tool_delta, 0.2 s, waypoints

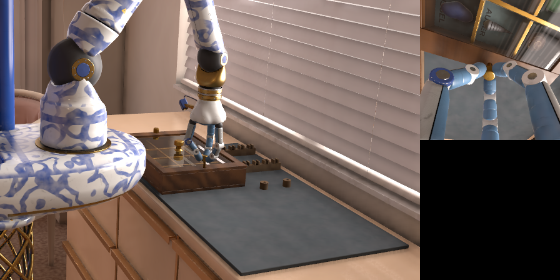R 23 516 1659, 0 100 0, 96 0 27, 10, tips 0 -14 146, 11 6 146, -11 6 146. Base. Camera 614, 2 27 96, 100 -7 0

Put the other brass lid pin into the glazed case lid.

R500499507500500500490t500509495i488492493m513493493 B500500500
